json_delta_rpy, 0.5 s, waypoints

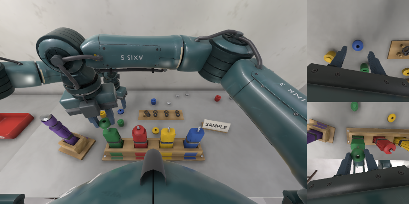R 308 149 218, 0 0 -100, 25 -97 0, 34. L 526 189 59, 0 0 -100, -26 -97 0, 56. Base. Head 0 45. Camera 111 0 500, 71 0 -71, 0 -100 0

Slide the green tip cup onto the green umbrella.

{"right": {"position": {"x": 1.3, "y": -0.4, "z": -5.4}, "rotation": {"roll": 0.0, "pitch": 0.0, "yaw": 0.1}, "grip": 0.00}, "left": {"position": {"x": 0.0, "y": -0.1, "z": 0.2}}, "base": {"forward": 0.1, "left": 0.0, "turn_left": 0.0}}
